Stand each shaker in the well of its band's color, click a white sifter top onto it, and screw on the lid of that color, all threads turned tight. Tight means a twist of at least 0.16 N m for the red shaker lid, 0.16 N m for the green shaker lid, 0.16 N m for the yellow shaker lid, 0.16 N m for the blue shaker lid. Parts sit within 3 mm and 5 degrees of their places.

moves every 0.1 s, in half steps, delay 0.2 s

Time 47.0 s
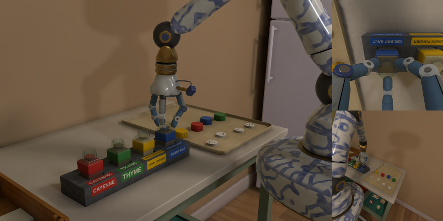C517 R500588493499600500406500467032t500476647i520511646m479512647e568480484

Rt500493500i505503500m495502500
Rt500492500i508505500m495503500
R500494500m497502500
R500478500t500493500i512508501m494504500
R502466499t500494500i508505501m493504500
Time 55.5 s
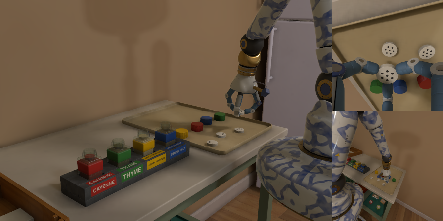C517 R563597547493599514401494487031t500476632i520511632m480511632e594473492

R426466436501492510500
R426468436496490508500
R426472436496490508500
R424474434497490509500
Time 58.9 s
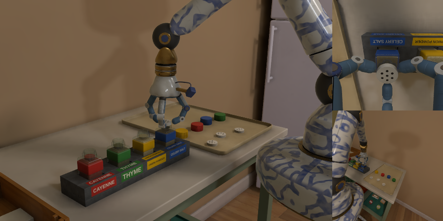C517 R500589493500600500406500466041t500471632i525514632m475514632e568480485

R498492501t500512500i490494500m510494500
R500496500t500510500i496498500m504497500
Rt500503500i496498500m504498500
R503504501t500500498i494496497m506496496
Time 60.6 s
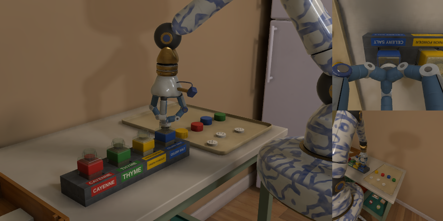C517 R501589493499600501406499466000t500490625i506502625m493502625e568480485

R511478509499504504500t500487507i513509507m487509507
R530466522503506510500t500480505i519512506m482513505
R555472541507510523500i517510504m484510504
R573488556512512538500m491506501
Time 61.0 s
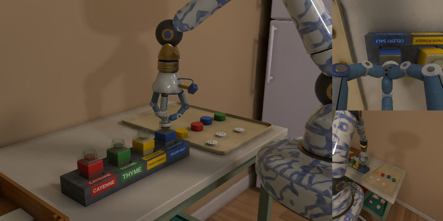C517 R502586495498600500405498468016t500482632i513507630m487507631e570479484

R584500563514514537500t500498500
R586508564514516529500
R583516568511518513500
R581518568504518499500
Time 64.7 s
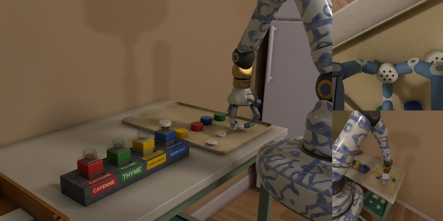C517 R564609545501600501401500510031t500476632i520511632m480511632e587479504

hold
R491482490501500502500
R478462478503498503500
R457452459509494508500
R440450444515492514500
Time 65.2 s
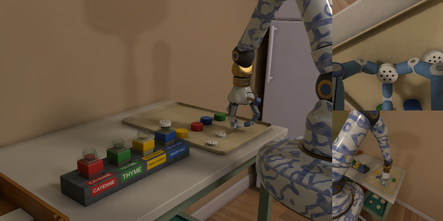C517 R563607544500600501401500510031t500476632i520511632m480511632e588478502

R433454436519490519500i497497498m503497499
R430458433518488522500
R427460431513486519500
R425464430507486516500
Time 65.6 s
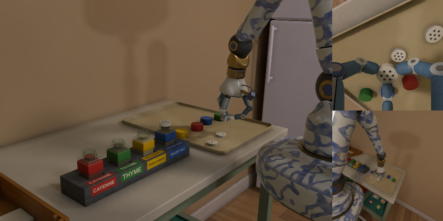C517 R553598536493599509400492505031t500476632i520511632m480511632e592472487

R425468430502486514500
R425470432500484513500
R423472432499484511500
R423474431497484511500
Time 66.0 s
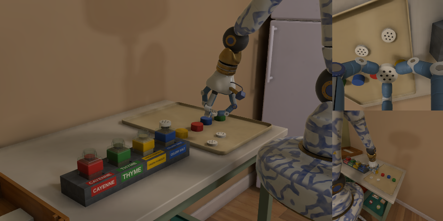C517 R537589521479596517402479494031t500476632i520511632m480510632e596469477

R422476429497484511500
R423478431498484507500
R421482431494484494500
R416484431489486480500
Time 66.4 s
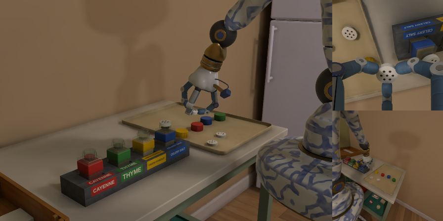C517 R518583504468594514406471482031t500476632i520511632m480510632e595469474

R414488431488488470500
R417494432490488463500
R423506437493490466500
R433518442496492476500
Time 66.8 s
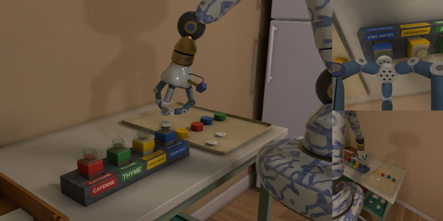C517 R502579491477597506406479474031t500476632i520511632m480510632e581473478

R456526462498494486500
R480530483
R495520497
hold
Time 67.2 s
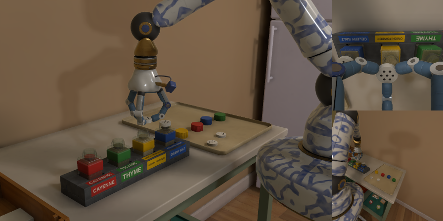C517 R486583477500600500406500467031t500476632i520511632m480510632e560484480

hold
R500500500
hold
R499506498500498500500
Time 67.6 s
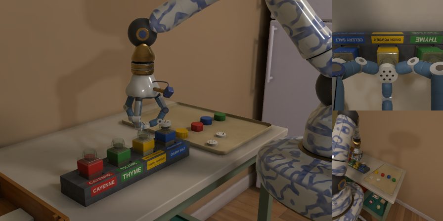C517 R486585476500600500406500467031t500476632i520511632m480510632e559485480

R499514498
R499516498
R500514500t500502499i498498498m503498498
R501510502t500501500i499499500m501499500
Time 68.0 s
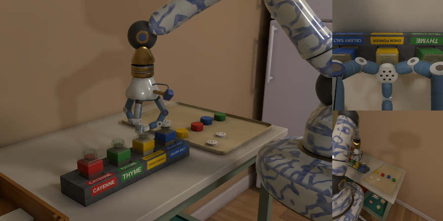C517 R485587476500600500406500466031t500476632i520511632m480510632e558486480

R500506500t500499500i501500500m499500500
R500502500t500499500i501501500m499501500
Rt500498500i502501500m498501500
Rt500497500i502502500m498501500
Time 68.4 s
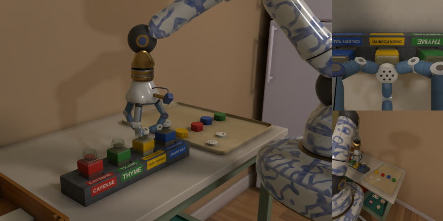C517 R485589476500600500406500466033t500475632i521511632m479511633e557486481

Rt500496500i503502500m497502500
Rt500498500m497502500
Rt500499500i502502500m498502500
R502492499
R502484499t500504501i498500501m503499500
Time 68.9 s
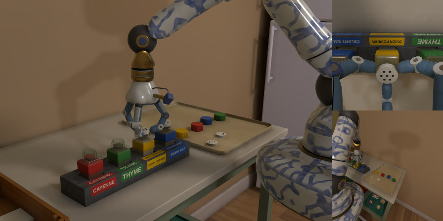C517 R485589476500600500406500466039t500471632i524513632m476512633e557486481

R503482501t500510501i493496501m508496500
R503486501t500513500i490494500m511494500
R500492500t500508500m507496500
R499496498t500502497i494496496m506497496
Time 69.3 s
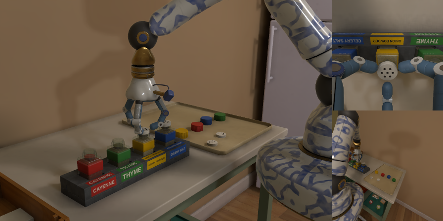C517 R486587476500600500406500466035t500475633i523513633m478512633e558485480

Rt500497500i499499500m502499500
R500502500t500502501i498499501m502499501
R501510502t500503501
R501516502t500503498i496498498m504498498
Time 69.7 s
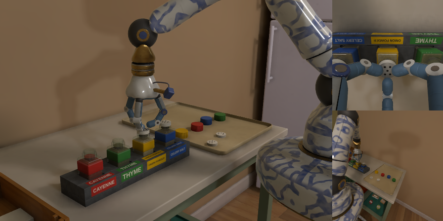C517 R486586476500600500406500466018t500482631i514508631m486508631e559485480

R500522500t500509493i486492490m514492490
R500532500t500508495i488493492m512493491
R500534500t500508497i489494493m511494493
R500536500t500504501i494497498m507497497
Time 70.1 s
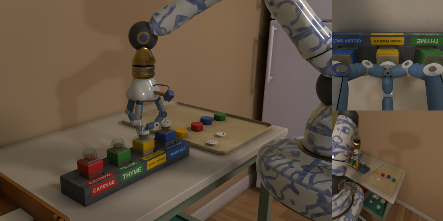C517 R486587476499600500406499466012t500485631i512507631m489506631e558486481

R498536501t500503501m506497498
Rt500501502i495498500m505498499
Rt500501503i496499501m504499500
R500534500t500501503
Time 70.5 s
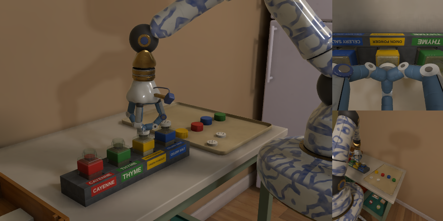C517 R486589476499600500406499466000t500491625i507503625m494502626e557486481

R500532500t500500503i497499501
R500514500t500496504i501502503m499502502
R503492501501504497500t500487507i511507506m489508505
R518476505501508504500t500481507i518512507m482512506
R540466512500512513500t500481506i517511505m482511505
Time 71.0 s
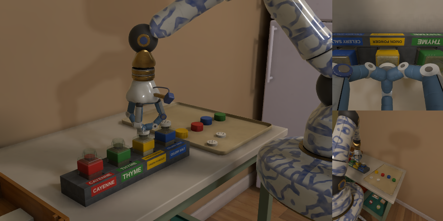C517 R486589476500600500406500467001t500490626i507503626m493503627e557486481

R567472531500518527500t500490502
R587488547503522541500m495503501
R593502558504526543500
R589510566504530537500t500501499
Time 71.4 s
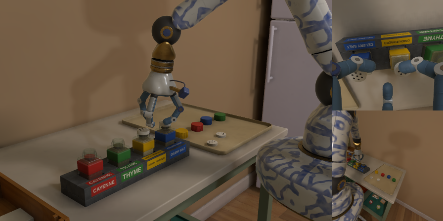C517 R494584480489599502404490475042t500470633i524514632m476514632e570478479

R578518571500532519500
R575520576499532503500
R570524578498532492500
R568526581495532491500
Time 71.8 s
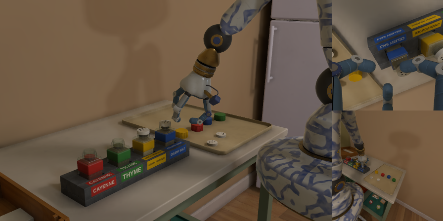C517 R512585494465593510406465496044t500470633i526515633m474515633e591470474

R565528582494532487500
R565530584493532484500
R563534583488532477500
R561538583482530472500
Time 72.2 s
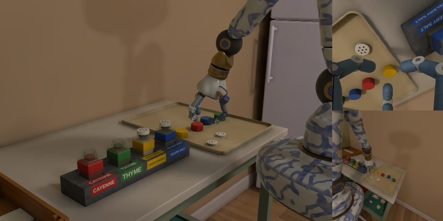C517 R529591513475596514407472523044t500470633i526515633m474515633e593470477

R557546578481526473500
R551552567484522476500
R535552543491516484500
R514544518496508495500
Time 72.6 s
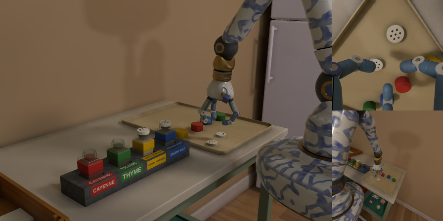C517 R543601530495600503411494545044t500470632i526515633m474515633e586474490

R504526505
hold
R500500500502500499500
hold
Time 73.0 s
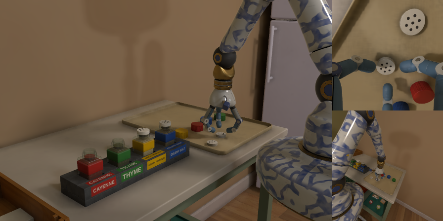C517 R546608534499600500413500550044t500470632i526515633m474515633e580479499

hold
R502510499
R504518499
R504522499
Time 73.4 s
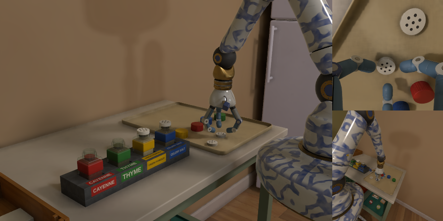C517 R546608534500600501413499550044t500470632i526515633m474515633e580479498

R502522499t500504500i498498500m502498500
R500518500t500506500i496497500m504497500
R500510500
R500506500t500503500i496498500m504498500
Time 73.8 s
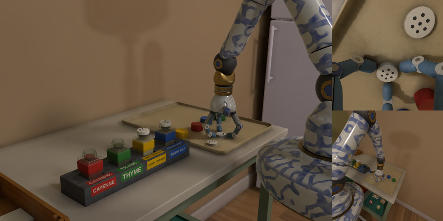C517 R547613533500600500413500550041t500472632i525514632m475514633e578481501

Rt500502501i496498501m504498501
Rt500502501m504498501
Rt500498500i499500500m501500499
Rt500500499i497499498m503498498
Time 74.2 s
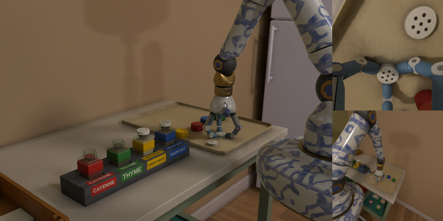C517 R547613533500600501413500550032t500476632i521512632m479512632e577482501

Rt500501499m504498498
R500498500t500502500i496498499
R500490500
R499478498
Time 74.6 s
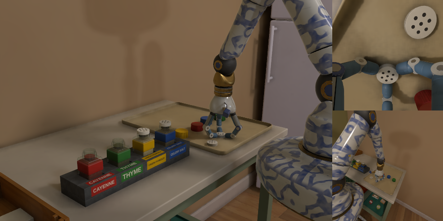C517 R547614533500600501413500550031t500476631i520511631m480511632e577482501

R501470497m504498498
R502478499
R500492500497500499500
hold
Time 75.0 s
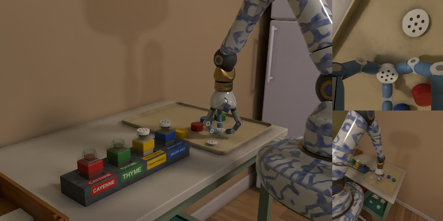C517 R547610533500600501413499550031t500476632i520511632m480511632e579480499

R500500500500500500500
hold
R499496498
R491482490501498502500
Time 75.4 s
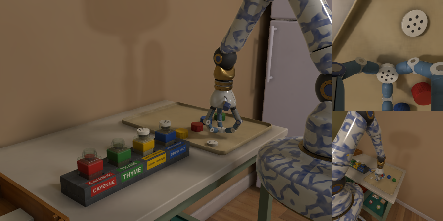C517 R547609533500600500413500550031t500476632i520511632m480511632e580479499

R479464475503496503500
R464454453509490510500
R449452433514484517500
R442456420516480522500
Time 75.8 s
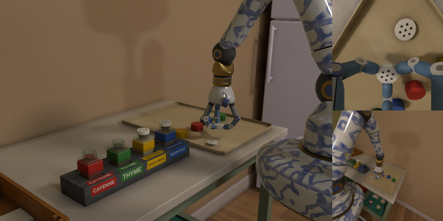C517 R544603529498600502412497548031t500476632i520511632m480511632e581477495

R441460416515476527500
R439462417512474523500
R439464415509474520500
R437468415503472516500
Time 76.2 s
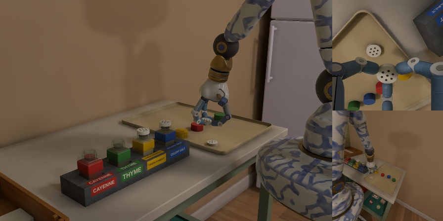C517 R532595515483598512408480534031t500476632i520511632m480511632e589471481

R435472416502472512500
R433474419501472510500t500503499i497497499m503497499
R431474417501470510500
R430476420500472506500
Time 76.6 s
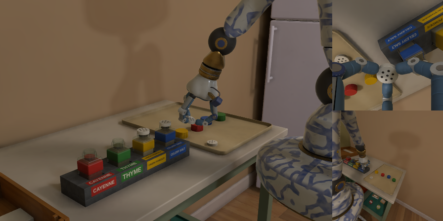C517 R518588497469594512407467514031t500476632i520511632m480511632e592470474

R426478421500472500500
R423480424500472487500
R418482428501474477500
R411488432500476466500
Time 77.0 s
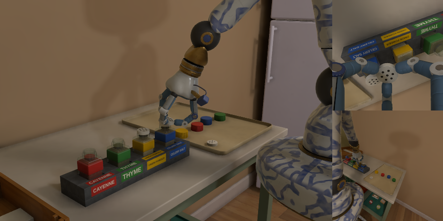C517 R502582480464593505407464493031t500476632i521510632m480510632e587471472

R408494437500478460500
R407504448501480466500
R416514462502484474500
R444526478501490485500
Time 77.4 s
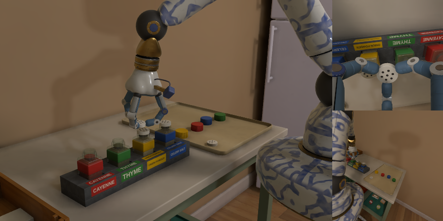C517 R484580464487599500404487475031t500476632i521510632m480510632e564480475

R473534494501494496500
R492520501
hold
R501500502
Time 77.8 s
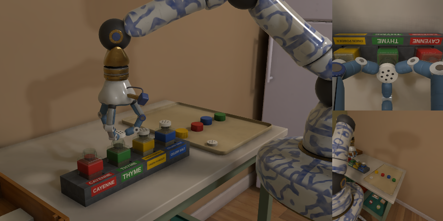C517 R471586459501600500406501466031t500476632i521510632m480510632e547494473

R501500502
hold
Ri496499497
R500502500
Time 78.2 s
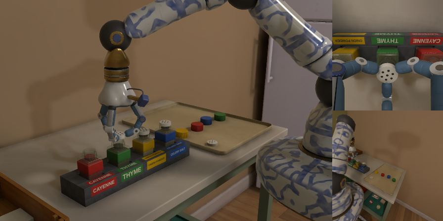C517 R471586459500600500406500466031t500476632i521510632m480510632e547494474

R498506501
R496510501
R498512501
R501510502t500501499i499499500m502499499
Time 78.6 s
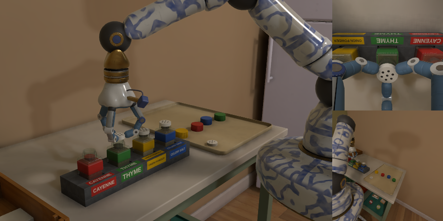C517 R471587459500600500406500466031t500476632i520511631m479510633e546495474

R501508502t500499500i500500501m501500500
R500506500i501500500m499501500
Rt500498500i501501499m498501500
Rt500498500i502501499m497501500
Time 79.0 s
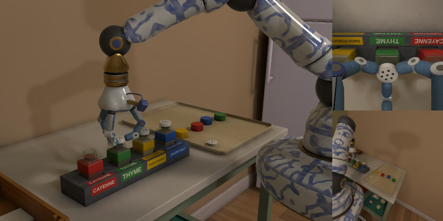C517 R471589459500600500406500466032t500475632i521511632m479510633e546496474

Rt500497500i502502500m497501500
Rt500497500i502502500m497502500
Ri502502501m498503500
R502496499
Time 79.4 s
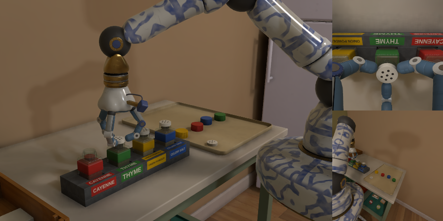C517 R471589459500600500406500466038t500473632i523512631m476512633e546496474

R502488499
R502484499t500507501i496498501m505498500
R503484501t500512501i491495501m510495500
R501488502t500512500i490494500m511494500
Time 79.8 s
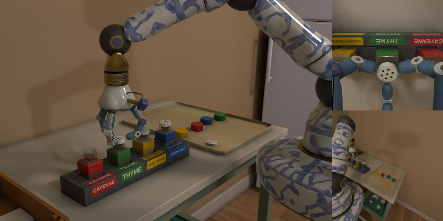C517 R471588459500600500406500466041t500471632i524514632m475514633e546495474

R500492500t500500498i497499498m503499498
Rt500505495i490495493m510494493
R500502500t500501500i497498500m503498500
R500508500
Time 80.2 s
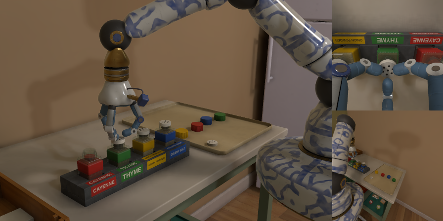C517 R471586459500600500406500466022t500481632i516509632m484509632e547494474

R500512500t500501502
R500518500t500505497i493496495m507496495
R500526500t500512493i484491488m516491488
R500536500t500511494m515491488
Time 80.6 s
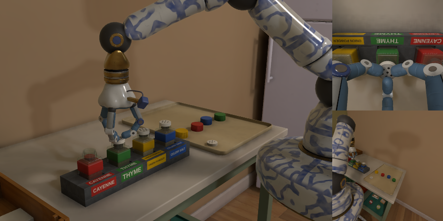C517 R471587459500600500406500466015t500484632i513507632m487507632e546495474

R498536501t500505499i491495495m509495495
R500538500t500504501i493497498m507496497
Rt500502502i495498500m506498499
Rt500501503i496499501m504499500
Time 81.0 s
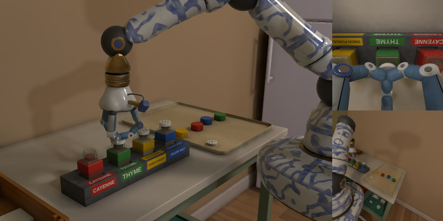C517 R471589459499600500406499466000t500491626i507502625m493502626e546495474

Rt500500503i497499501
Ri497500502m503500501
R498528501t500499504i498500502m502500502
R500506500501504496500t500495505i503503504m497503504
R506484504500510500500t500491506i509506506m491506505
R518464515498516507500t500483507i516510506m484510505
R537454530497524518500t500482505i517510504m483511504
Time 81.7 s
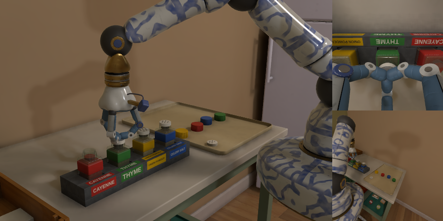C517 R471589459500600500405500467000t500491627i507503627m493503627e546496473

R557460547495534531500m488507502
R574470558494540540500t500495500
R581482562493542542500
R579494562492544534500t500500499
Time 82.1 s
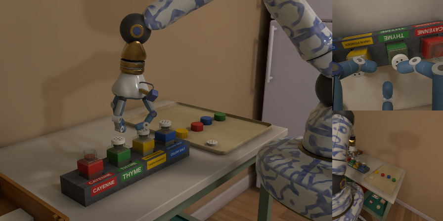C517 R478581465486599500402486485040t500471634i524513633m476514633e560483475

R578504565490548520500t500500499
R578512565489550510500
R578518565486550502500
R578522565487552498500
